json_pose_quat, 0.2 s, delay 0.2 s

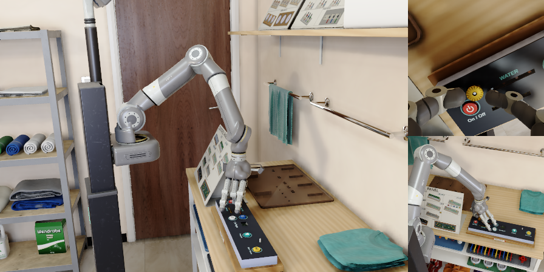R 413 -351 69, -3 -4 -100, -65 -76 5, 26, tips 0 -26 158, 30 125 156, 0 23 161, -30 126 156. Base. Camera -190 -1717 738, 31 92 -26, 94 -33 -4
{"arm": {"position": [0.413, -0.351, 0.069], "rotation": [0.023, 0.938, -0.344, -0.009], "gripper": 0.026, "thumb": [0.000, -0.026, 0.158], "index": [0.030, 0.125, 0.156], "middle": [0.000, 0.023, 0.161], "ring": [-0.030, 0.126, 0.156]}, "base": [0.000, 0.000, 0.000]}

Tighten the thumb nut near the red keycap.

{"arm": {"position": [0.414, -0.352, 0.070], "rotation": [0.025, 0.995, 0.098, 0.002], "ring": [-0.030, 0.125, 0.157]}}
